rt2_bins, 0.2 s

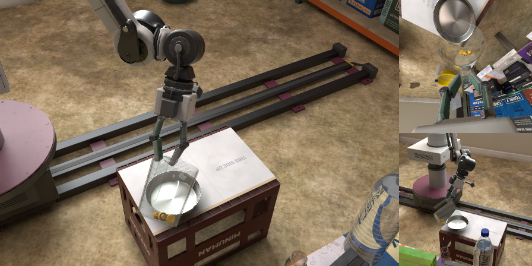R 404 -568 537, -36 -31 -88, 65 -76 0, 23. Camera 149 -1129 1211, 37 61 -70, 87 -50 2

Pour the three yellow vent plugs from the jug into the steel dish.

0 122 123 118 112 146 143 253
